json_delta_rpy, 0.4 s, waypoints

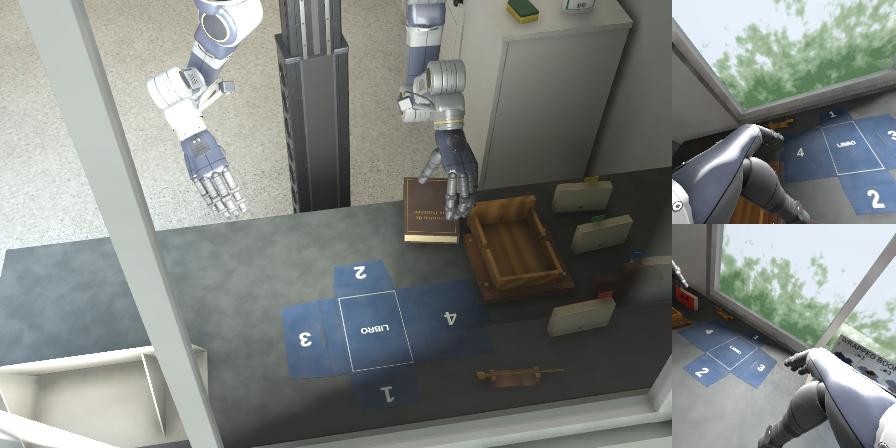R 328 -287 247, 15 27 -95, 99 4 17, 96, tips 15 -12 123, 21 106 124, 4 106 125, -13 107 122, -28 104 102. L 448 108 227, 8 -28 -96, -99 -15 -3, 96, tips 15 12 123, 21 -106 124, 4 -106 125, -13 -107 122, -28 -104 102. Base. Camera 1387 -357 1285, -65 17 -74, 28 96 -3

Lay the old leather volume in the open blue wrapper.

{"right": {"position": {"x": -0.4, "y": 0.4, "z": 0.2}, "rotation": {"roll": -0.1, "pitch": -0.1, "yaw": 0.0}, "grip": 0.90, "index": {"index_x": -4.0, "index_y": 0.0, "index_z": 0.0}, "middle": {"middle_x": 0.0, "middle_y": -43.2, "middle_z": -12.0}, "ring": {"ring_x": 0.0, "ring_y": -33.0, "ring_z": -2.0}, "little": {"little_x": 2.0, "little_y": -18.0, "little_z": 7.0}}, "left": {"position": {"x": -0.4, "y": 0.4, "z": 0.0}, "rotation": {"roll": -0.1, "pitch": -0.1, "yaw": 0.0}}, "base": {"forward": -0.1, "left": 0.1, "turn_left": 0.0}}
